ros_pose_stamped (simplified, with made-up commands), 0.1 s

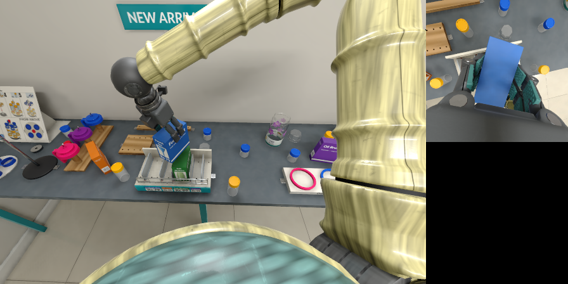R 570 13 289, 21 -21 -96, -71 -70 0, 57. Base. Camera 128 -22 682, 66 -18 -73, -26 -96 0
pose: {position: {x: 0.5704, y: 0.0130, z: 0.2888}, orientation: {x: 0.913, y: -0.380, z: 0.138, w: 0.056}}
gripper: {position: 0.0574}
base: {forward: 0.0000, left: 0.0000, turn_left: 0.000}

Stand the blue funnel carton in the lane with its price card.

pose: {position: {x: 0.5794, y: 0.0414, z: 0.2866}, orientation: {x: 0.940, y: -0.308, z: 0.142, w: 0.044}}
gripper: {position: 0.0564}
base: {forward: 0.0002, left: 0.0000, turn_left: 0.000}
